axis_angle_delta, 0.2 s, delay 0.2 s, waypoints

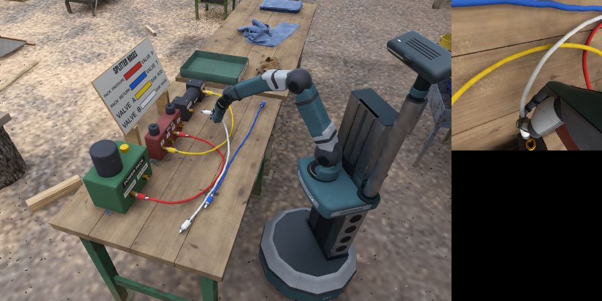R 458 -493 884, 20 -86 -46, 31 50 -81, 2, tips 15 34 124, 16 57 126, 7 45 63. Base. Camera 715 839 1872, -18 -71 -68, -97 24 0

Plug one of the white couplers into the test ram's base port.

position: 1.8 -1.1 -0.6; rotation: -0.11 0.42 0.90 3.3; gripper: 0.0; thumb: 0.3 3.2 -1.4; index: 0.6 -3.2 -1.7; middle: 0.0 0.0 0.0
base: 0.0 0.0 0.0
